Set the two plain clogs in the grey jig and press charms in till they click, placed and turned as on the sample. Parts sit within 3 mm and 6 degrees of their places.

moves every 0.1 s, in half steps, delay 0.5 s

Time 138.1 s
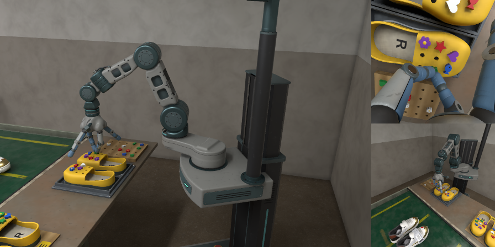C522 R401665574500600500428500569000t500492657i618500643m500507657r381500642e461561569

R500522500i492500504r507500504
R500506500r506500503
R501490506i496500502m500488493
R503478540500506500500t500503497i504500498m500494495r496500498
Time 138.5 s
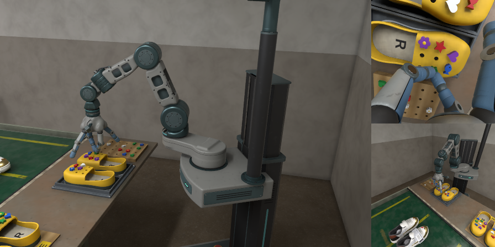C522 R401665574500600500428500569000t500493657i610500649m500507657r388500647e461561569

R506474580500512500500t500493499i513500492m500506498r485500490
R506486616500518500500t500487500i519500488m500514500r483500488
R507498633500522500500t500487501i517500488m500514501r486500490
R507502640500524500500i513500490r490500492
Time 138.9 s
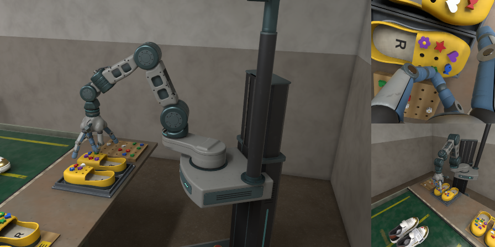C522 R401665574500600500428500569000t500493657i601500654m500507657r396500653e461561569

R506508637500524500500r494500495
R506540609500518500500
R505570573502514501500
R502572534
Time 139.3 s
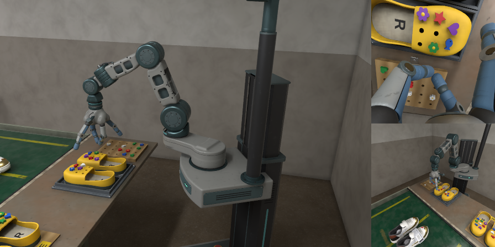C522 R401661589500600500434500575005t500487656i611500648m500511656r386500646e463561575

R499552509
R499528497
hold
hold
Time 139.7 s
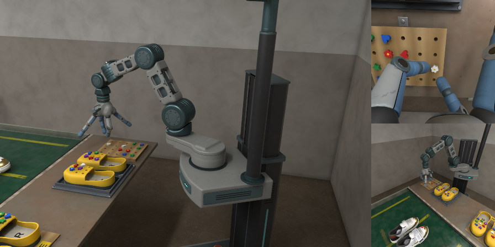C522 R403664616501600499447501584024t500478657i623500639m500521657r377500639e460566589

hold
R500500500
R500502500
R500508500
